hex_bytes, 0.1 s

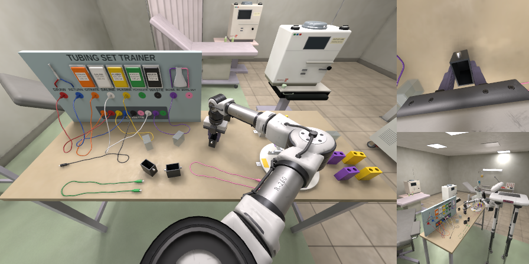R 84 574 527, 0 100 0, 92 0 -39, 36. Base. Head 0 45. Camera 628, 0 71 71, 100 0 0

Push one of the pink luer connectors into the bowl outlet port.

7FE8098318017FF80FB8D800800800800800
